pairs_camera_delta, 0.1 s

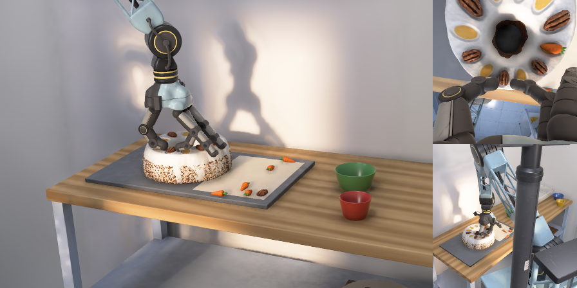R -111 13 1806, 6 95 32, 93 6 -35, 20, tips 0 -23 158, 30 121 160, 0 20 160, -30 122 159. Base. Camera 669, -6 -95 -32

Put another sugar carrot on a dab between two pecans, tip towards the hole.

position x=+1 y=-4 z=-1 grip=-1 thumb thumb_x=+0 thumb_y=+1 thumb_z=+0 index index_x=+0 index_y=+4 index_z=-4 middle middle_x=+0 middle_y=+1 middle_z=+0 ring ring_x=+0 ring_y=+2 ring_z=-2 | base forward=+0 left=+0 turn_left=+0.0
